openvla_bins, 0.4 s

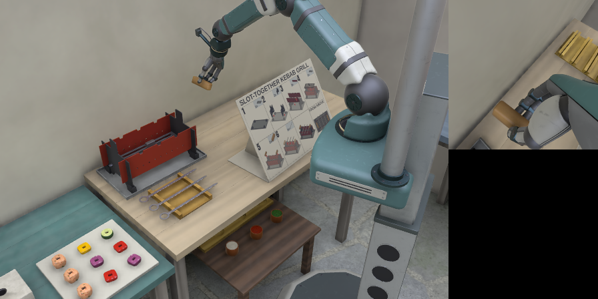R -81 -261 1769, -58 77 28, 46 2 89, 19, tips 15 28 124, 21 62 126, 4 61 125. Base. Camera 1042, -2 -81 -59

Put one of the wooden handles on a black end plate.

86 173 74 121 123 130 11 128 128 128 128 128 128 128 128 128 128 128 128
